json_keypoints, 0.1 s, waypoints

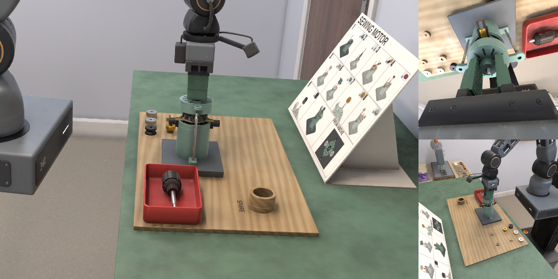R 448 98 961, 2 -5 -100, 7 -100 5, 23. Base. Camera 505 -1205 1409, -2 92 -39, 99 5 8
{"arm": {"points": [446.2, 103.9, 1080.8, 446.5, 119.2, 959.8, 449.6, 76.2, 962.1]}, "base": [0.0, 0.0, 0.000]}

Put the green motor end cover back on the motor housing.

{"arm": {"points": [446.5, 99.5, 1080.3, 447.1, 114.0, 959.9, 449.6, 79.3, 960.8]}, "base": [0.3, 0.0, 0.000]}
